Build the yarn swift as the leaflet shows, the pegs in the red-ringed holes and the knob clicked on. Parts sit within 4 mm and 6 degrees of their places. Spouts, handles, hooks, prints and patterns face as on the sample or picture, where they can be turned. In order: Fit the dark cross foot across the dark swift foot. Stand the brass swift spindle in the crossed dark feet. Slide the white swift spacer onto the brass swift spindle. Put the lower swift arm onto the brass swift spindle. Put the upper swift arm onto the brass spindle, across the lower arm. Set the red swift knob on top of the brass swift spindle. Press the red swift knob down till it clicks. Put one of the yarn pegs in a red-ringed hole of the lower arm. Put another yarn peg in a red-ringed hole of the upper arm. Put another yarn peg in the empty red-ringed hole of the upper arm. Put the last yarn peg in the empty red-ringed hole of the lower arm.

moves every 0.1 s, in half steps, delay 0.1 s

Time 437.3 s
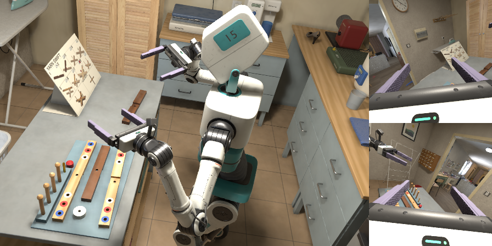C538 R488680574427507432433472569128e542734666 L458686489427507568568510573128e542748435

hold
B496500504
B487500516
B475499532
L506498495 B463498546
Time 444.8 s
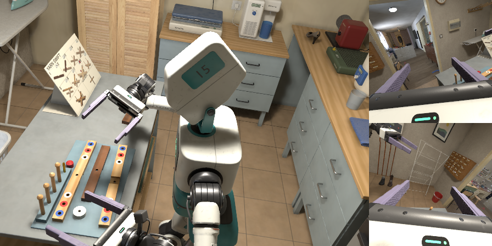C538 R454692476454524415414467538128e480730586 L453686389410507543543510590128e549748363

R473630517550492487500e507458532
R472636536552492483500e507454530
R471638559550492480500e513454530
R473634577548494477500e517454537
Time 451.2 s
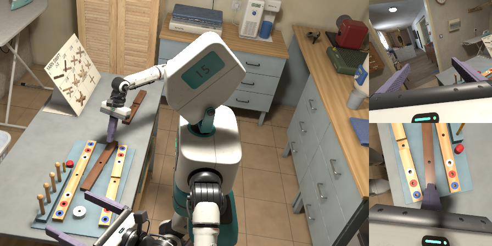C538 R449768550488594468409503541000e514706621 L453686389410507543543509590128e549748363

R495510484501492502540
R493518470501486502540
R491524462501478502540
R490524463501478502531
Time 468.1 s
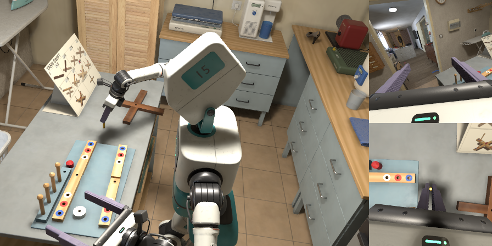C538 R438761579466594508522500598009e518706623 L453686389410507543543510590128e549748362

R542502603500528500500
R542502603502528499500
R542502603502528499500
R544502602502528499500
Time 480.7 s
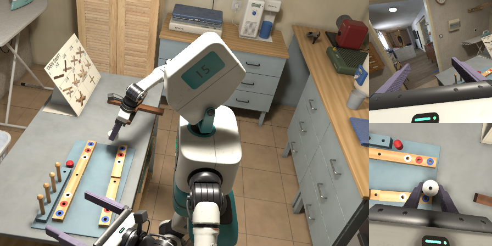C538 R452765560465594503510501600046e515706622 L453686389410507543543510590128e549748363

R517490607502528499500
R517490607502528499500
R516490605500528500500
R516490605501528502500
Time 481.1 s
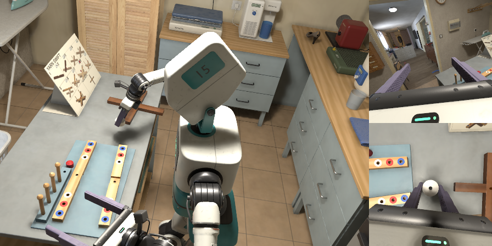C538 R456763583468594510530500595046e533708627 L453686389410507543543510590128e549748363

R517492607503528500500
R517490607502526499500
R517490607500528500500
R517492607501528502500e539510499 Le498500501
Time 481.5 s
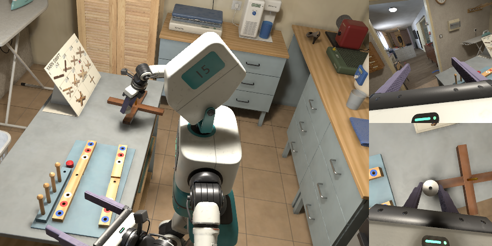C538 R460761607470594517550500587046e547709628 L453686389410507543543510590128e549748363

R517494607503528500500
R518496604502526499500
R518500598502522499500
R515504591501516502500
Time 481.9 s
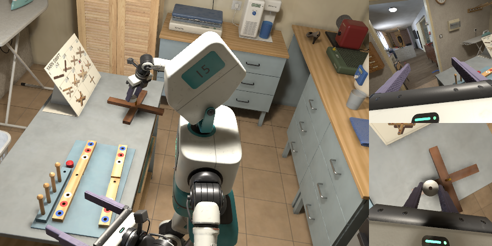C538 R464759630475594522567500575046e554710628 L453686389410507543543510590128e549748363

R511512572501510502500
R508520551
R503522528
R502518509
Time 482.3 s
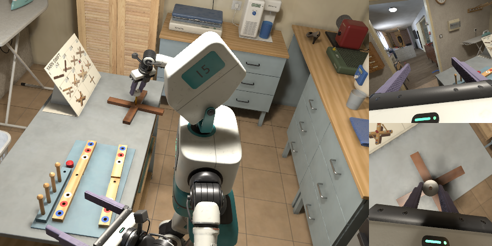C538 R467762647476594525573500569046e557710627 L453686389410507543543510590128e549748363

R500510500
hold
hold
hold
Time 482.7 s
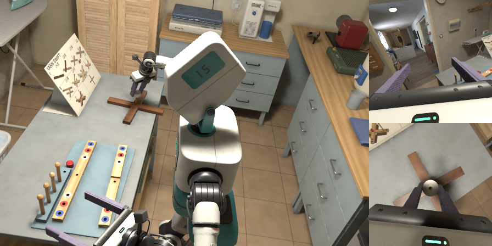C538 R467765648476594525573500569046e558710627 L453686389410507543543510590128e549748363

R502502499
R502506499
R500508500
R500508500
R500508500
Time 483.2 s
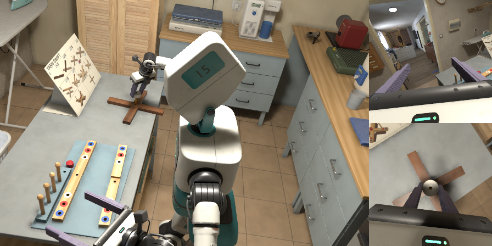C538 R467766648476594525573500569046e558710627 L453686389410507543543510590128e549748363

R500510500
R500514500
R500520500e500508497
R500526500
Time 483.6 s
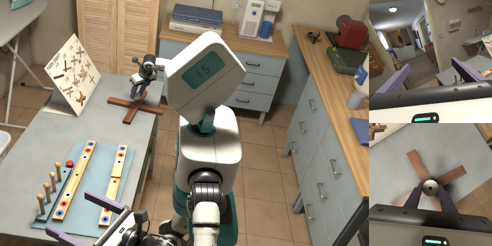C538 R467769648476594525573500569046e558710627 L453686389410507543543510590128e549748363

R500530500
R503534500
R500532500
R500528500
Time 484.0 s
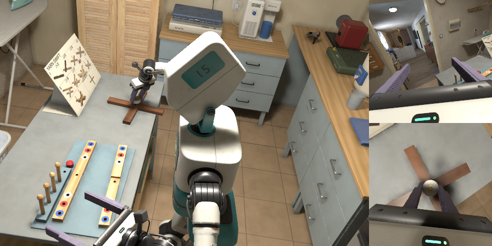C538 R467776648476594525573500569046e558711627 L453686389410507543543510590128e549748363

R500522500
R500516500
R500510500
hold
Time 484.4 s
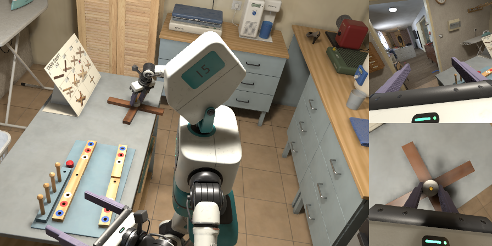C538 R467780648476594525573500569046e558710627 L453686389410507543543510590128e549748363

hold
hold
R500500500500500500520
hold
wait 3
